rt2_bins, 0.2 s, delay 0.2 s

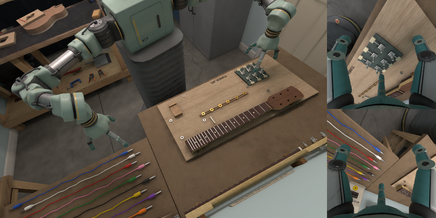R 419 -422 167, 1 0 -100, 0 100 0, 142, tips 0 -82 147, 71 41 147, -71 41 147. L 457 430 87, -4 1 -100, 51 86 -1, 142, tips 0 82 147, 71 -41 146, -70 -41 146. Base. Camera 795 -282 739, -51 17 -84, 53 83 -16

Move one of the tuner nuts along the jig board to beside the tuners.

0 128 128 128 128 128 128 0 128 128 128 128 128 128 128 128 128 123 105 128 128 128 124 47 128 125 128 124 130 128 132 131 128 128 128 128
